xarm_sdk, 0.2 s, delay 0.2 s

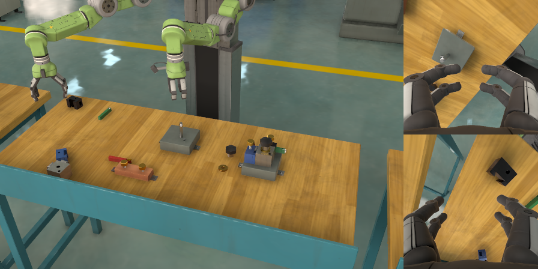R 592 -372 104, 0 0 -100, -67 75 0, 97, tips 18 -57 147, 18 56 147, -18 56 147, -18 -57 147. L 449 167 174, 0 0 -100, -75 -66 0, 33, tips 18 25 131, 18 -25 130, -18 -25 130, -18 25 130. Base. Camera 1623 982 991, -70 -42 -57, -51 86 -2
right.set_servo_cartesian([591.9, -371.5, 103.8, 179.8, 0.2, -138.3])
right.set_gripper_position(655)
right.move_thumb(18.4, -56.8, 146.5)
right.move_index(18.4, 56.4, 146.5)
right.move_middle(-18.4, 56.4, 146.5)
right.move_ring(-18.4, -57.1, 146.5)
left.set_servo_cartesian([448.5, 166.8, 174.0, -179.9, -0.1, -48.7])
left.set_gripper_position(223)
left.move_thumb(18.4, 24.6, 130.7)
left.move_index(18.4, -24.5, 130.4)
left.move_middle(-18.4, -24.6, 130.4)
left.move_ring(-18.4, 24.6, 130.4)
base.move(0.0, 0.0, 0.0)

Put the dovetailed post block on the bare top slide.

right.set_servo_cartesian([592.7, -370.7, 103.5, 179.8, 0.1, -138.3])
right.set_gripper_position(658)
right.move_thumb(18.4, -57.0, 146.5)
right.move_index(18.4, 56.7, 146.5)
right.move_middle(-18.4, 56.7, 146.5)
right.move_ring(-18.4, -56.9, 146.3)
left.set_servo_cartesian([449.4, 168.1, 173.2, -180.0, -0.1, -48.7])
left.set_gripper_position(225)
left.move_thumb(18.4, 24.8, 131.0)
left.move_index(18.4, -23.9, 130.7)
left.move_middle(-18.4, -23.9, 130.7)
left.move_ring(-18.4, 23.9, 130.7)
base.move(91.6, 72.5, 4.5)
